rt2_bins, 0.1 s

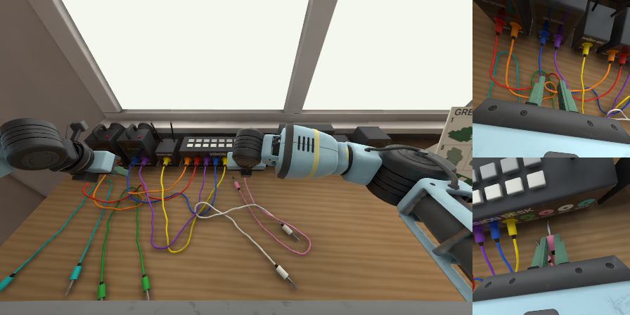R 560 -30 59, 42 0 -91, -1 -100 0, 13. L 493 359 127, 42 0 -91, 0 -100 0, 26. Base. Head 0 46. Camera 190 0 504, 70 0 -72, 0 -100 0

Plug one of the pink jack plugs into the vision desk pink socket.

0 128 128 128 128 128 128 254 128 128 128 128 128 128 194 128 128 128 128 128
